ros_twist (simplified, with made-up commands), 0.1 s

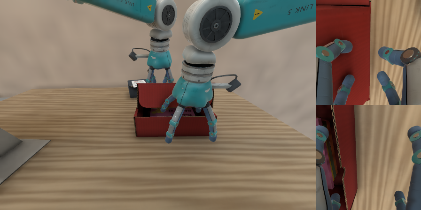R 421 -74 873, 15 1 -99, -73 67 -10, 126, tips 0 -73 123, 72 0 123, 0 72 123, -78 0 121. L 608 -7 919, 25 -1 -97, 67 72 17, 55, tips 0 28 123, 38 0 125, 0 -41 125, -28 0 124. Base. Head 0 28. Camera 168 0 1059, 88 0 -47, 0 -100 0

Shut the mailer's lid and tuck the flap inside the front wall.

right_twist: {linear: {x: 0.000, y: 0.000, z: 0.000}, angular: {x: 0.00, y: 0.00, z: 0.00}}
right_gripper: {position: 0.126}
right_thumb: {thumb_x: 0.000, thumb_y: 0.000, thumb_z: 0.000}
right_index: {index_x: 0.000, index_y: 0.000, index_z: 0.000}
right_middle: {middle_x: 0.000, middle_y: 0.000, middle_z: 0.000}
right_ring: {ring_x: 0.012, ring_y: 0.000, ring_z: 0.008}
left_twist: {linear: {x: -0.181, y: -0.023, z: 0.060}, angular: {x: -0.06, y: 0.54, z: 0.10}}
left_gripper: {position: 0.045}
left_thumb: {thumb_x: 0.000, thumb_y: 0.000, thumb_z: 0.000}
left_index: {index_x: -0.019, index_y: 0.000, index_z: -0.007}
left_middle: {middle_x: 0.000, middle_y: 0.044, middle_z: -0.009}
left_ring: {ring_x: 0.000, ring_y: 0.000, ring_z: 0.000}
cmd_vel: {linear: {x: 0.000, y: 0.000}, angular: {z: 0.00}}
head: {pan: 0.00, tilt: 0.00}
